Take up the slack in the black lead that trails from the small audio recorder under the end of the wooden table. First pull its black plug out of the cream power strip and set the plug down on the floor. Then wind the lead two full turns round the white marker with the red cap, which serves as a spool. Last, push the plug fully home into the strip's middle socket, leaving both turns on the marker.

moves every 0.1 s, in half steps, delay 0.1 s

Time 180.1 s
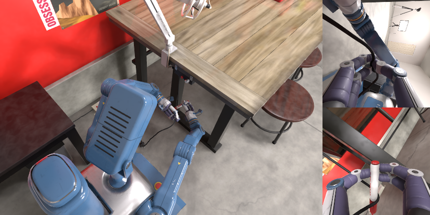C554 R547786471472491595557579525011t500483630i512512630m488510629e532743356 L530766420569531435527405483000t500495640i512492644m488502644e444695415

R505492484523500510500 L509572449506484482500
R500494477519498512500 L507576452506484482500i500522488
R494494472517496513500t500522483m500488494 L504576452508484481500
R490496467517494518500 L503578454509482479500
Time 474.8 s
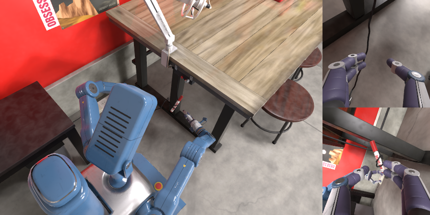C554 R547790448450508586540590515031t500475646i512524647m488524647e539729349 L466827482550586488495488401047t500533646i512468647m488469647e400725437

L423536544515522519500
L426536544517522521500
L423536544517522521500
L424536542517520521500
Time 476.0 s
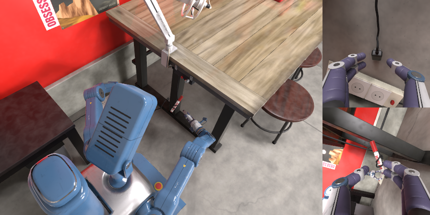C554 R547790448450508586540590515031t500475646i512524647m488524647e539729349 L425848506512599502458507409047t500533646i512468647m488469647e406739442

hold
hold
hold
L498504496500500497500
L497514498498502493500
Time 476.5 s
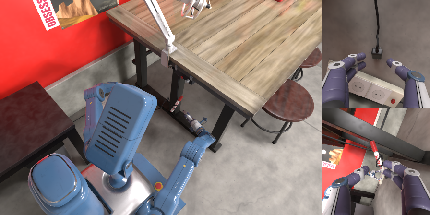C554 R547790448450508586540590515031t500475646i512524647m488524647e539729349 L424849506511599502458507410047t500533646i512468647m488469647e406740442

L496524499494502488500
L496528499493502487500
L498532499494502488500
L498534499497500490500
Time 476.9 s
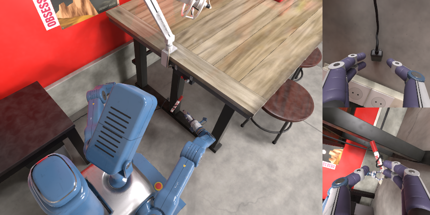C554 R547790448450508586540590515031t500475646i512524647m488524647e539729349 L424854507518598498457506410047t500533646i512468647m488469647e408746443

L498532496499500494500
L498524496500500497500
L498516496
L500510497
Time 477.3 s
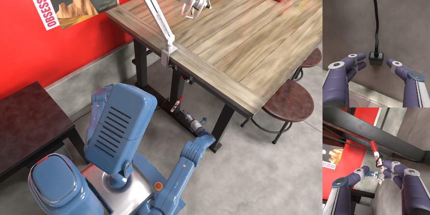C554 R547790448450508586540590515031t500475646i512524647m488524647e539729349 L424861507523597496457507410047t500533646i512468647m488469647e412755444

L501504496
hold
L498496496
hold
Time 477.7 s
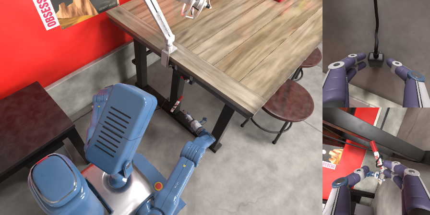C554 R547790448450508586540590515031t500475646i512524647m488524647e539729349 L424863507523597497457507410047t500533646i512468647m488469647e413757444

Lt500495500i500506500m500505500
hold
Lt500495500m500505500
Lt500495500i500506500m500505500
Lt500495500i500506500m500505500
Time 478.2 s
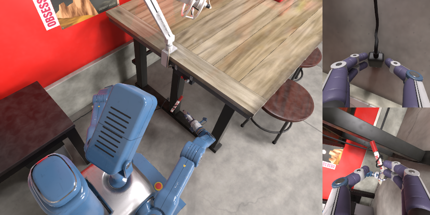C554 R547790448450508586540590515031t500475646i512524647m488524647e539729349 L424863507523597497457507410037t500528646i512474647m488473647e412757444

Lt500495500i500506500m500505500
Lt500493498i500506498m500505499
Lt500477491i500518494m500517495
Lt500464481i500528487m500528488
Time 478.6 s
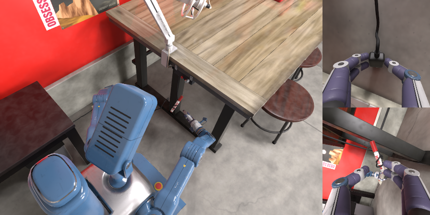C554 R547790448450508586540590515031t500475646i512524647m488524647e539729349 L424863507523597497457507410032t500525646i512477647m488476647e412757444

Lt500460477i500532485m500531486
Li500533485m500532486
hold
L500496497m500532486
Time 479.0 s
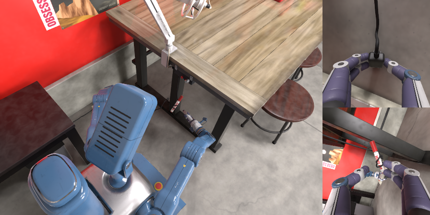C554 R547790448450508586540590515031t500475646i512524647m488524647e539729349 L424863507523597497457507410029t500523645i512477646m488477646e412757444

hold
hold
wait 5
L498492499502500501500
L497488500502502504500
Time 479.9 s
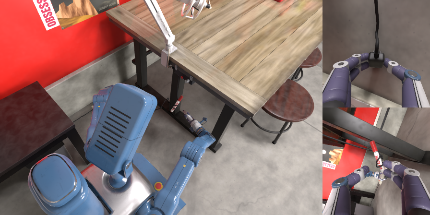C554 R547790448450508586540590515031t500475646i512524647m488524647e539729349 L424863507523597497457507410029t500523645i512477646m488477646e413757444

L494484505505504506500
L491480508509504512500
L489474511512506514500
L488472516513508515500
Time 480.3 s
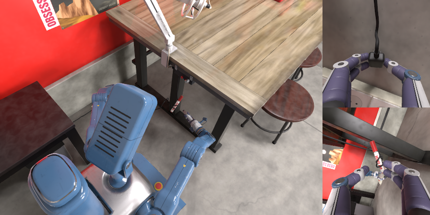C554 R547790448450508586540590515031t500475646i512524647m488524647e539729349 L422860509517599501454508411029t500523645i512477646m488477646e412754444

L484472518514508518500
L482472519514508521500
L481472521516510522500
L480474522517512523500
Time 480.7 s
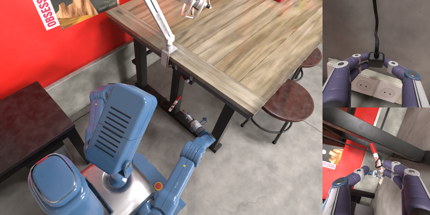C554 R547790448450508586540590515031t500475646i512524647m488524647e539729349 L418855514501599511446510416029t500523645i512477646m488477646e411746443

L480476522519512525500
L480478522519510525500
L480482522518510526500
L480486522516512525500
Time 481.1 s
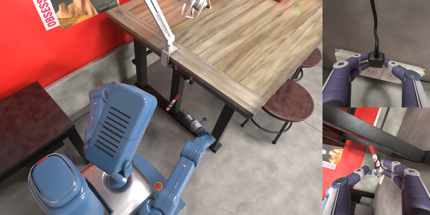C554 R547790448450508586540590515031t500475646i512524647m488524647e539729349 L414851520487596523439511422029t500523645i512477646m488477646e411743443

L481488521516512522500
L482490519517510521500
L485494516515508519500
L485496513514508518500
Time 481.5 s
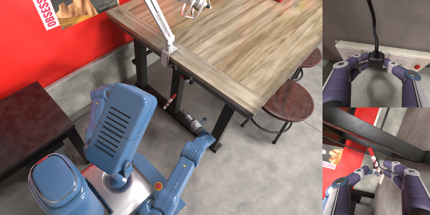C554 R547790448450508586540590515031t500475646i512524647m488524647e539729349 L410850525474590535431509428029t500523645i512477646m488477646e414743443

L486496512512508517500
L488496509510506513500
L492496504507504508500
L494496501505502506500
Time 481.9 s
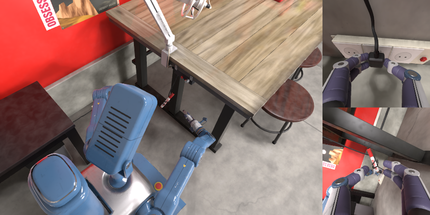C554 R547790448450508586540590515031t500475646i512524647m488524647e539729349 L408850529467584543427506432029t500523645i512477646m488477646e416745444

hold
hold
hold
L498496496
L496496499
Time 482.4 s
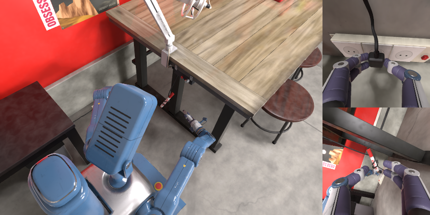C554 R547790448450508586540590515031t500475646i512524647m488524647e539729349 L407849529465583545426506433029t500523645i512477646m488477646e417745444

L494496501
L489498504
L487500507
L484500511t500462479m500532485
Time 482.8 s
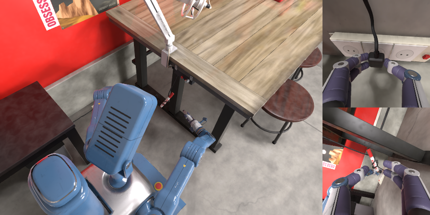C554 R547790448450508586540590515031t500475646i512524647m488524647e539729349 L406850530466583545426506433029t500523645i512477646m488477646e417746444

L486500512
L485500509
L487500507
L489498507
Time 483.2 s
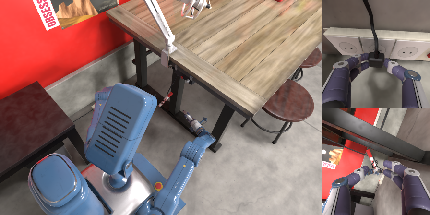C554 R547790448450508586540590515031t500475646i512524647m488524647e539729349 L403851533465583544426506432029t500523645i512477646m488477646e417751444

L493498502
L497494498
L498494496
hold
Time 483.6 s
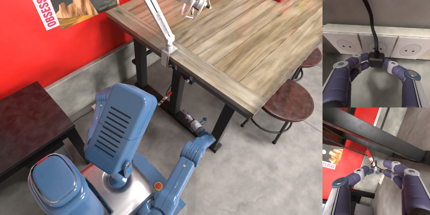C554 R547790448450508586540590515031t500475646i512524647m488524647e539729349 L402851535466583545426506433029t500523645i512477646m488477646e418753444

hold
hold
L499498494
L499500494
L499502494
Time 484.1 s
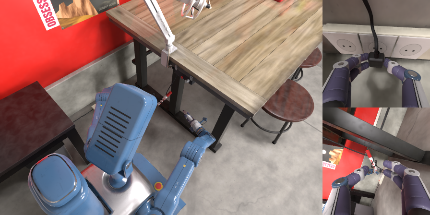C554 R547790448450508586540590515031t500475646i512524647m488524647e539729349 L402851535466583545426506433029t500523645i512477646m488477646e418753444

L499500494
L499500494
L499502494
L499502494
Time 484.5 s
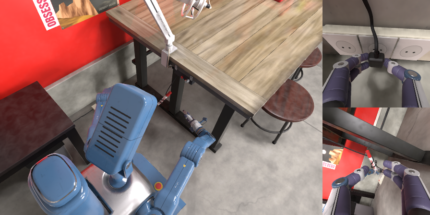C554 R547790448450508586540590515031t500475646i512524647m488524647e539729349 L402852535465583545426506433029t500523645i512477646m488477646e418754444

L498502493
L496504495
hold
hold
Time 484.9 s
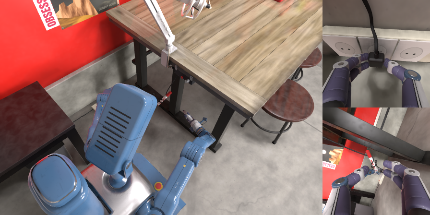C554 R547790448450508586540590515031t500475646i512524647m488524647e539729349 L402854535466583545426506432029t500523645i512477646m488477646e419756444

hold
L498500496
hold
hold
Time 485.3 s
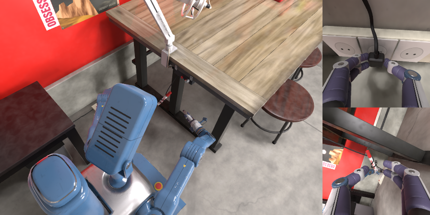C554 R547790448450508586540590515031t500475646i512524647m488524647e539729349 L402854535466583544427506432029t500523645i512477646m488477646e419756444

R497498498 L498502493
L498502496
L498502496
L498504493
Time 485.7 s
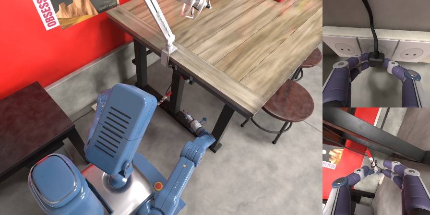C554 R547790448450508586540590515031t500475646i512524647m488524647e539729349 L402854535465583544427506432029t500523645i512477646m488477646e419756444

hold
L498502493
L498502493500500500500
L498504493
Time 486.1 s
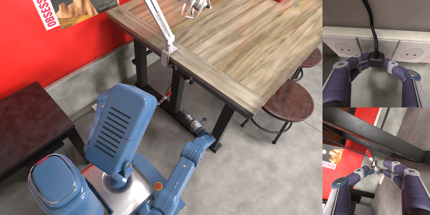C554 R547790448450508586540590515031t500475646i512524647m488524647e539729349 L402854535465583545427506432029t500523645i512477646m488477646e419756444

L498506493
L498508493
hold
L498506493
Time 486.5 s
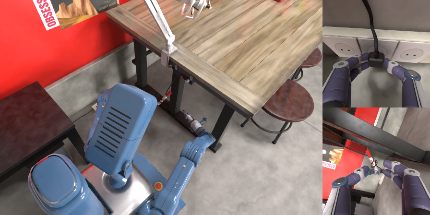C554 R547790448450508586540590516031t500475646i512524647m488524647e539729349 L402854535465583545427506432029t500523645i512477646m488477646e419757444

L498502493
L496502492
hold
hold
L497504490
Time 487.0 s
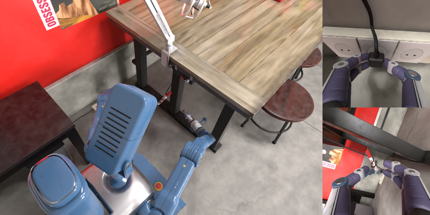C554 R547790448450508586540590515031t500475646i512524647m488524647e539729349 L402854535466583545427506432029t500523645i512477646m488477646e419756444

L496504492t500463480i500533485m500533484
L495502494
L495500494
hold
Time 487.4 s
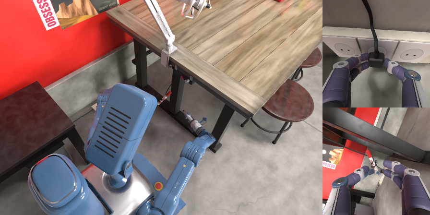C554 R547790448450508586540590515031t500475646i512524647m488524647e539729349 L402854535466583545427506432029t500523645i512477646m488477646e419756444

L496502492
L496504492
hold
L498504493
L496502495
hold
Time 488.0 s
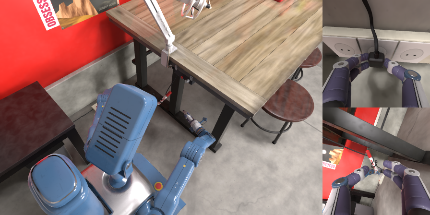C554 R547790448450508586540590515031t500475646i512524647m488524647e539729349 L402854535466583545427506432029t500523645i512477646m488477646e419756444

L496502492
hold
hold
hold
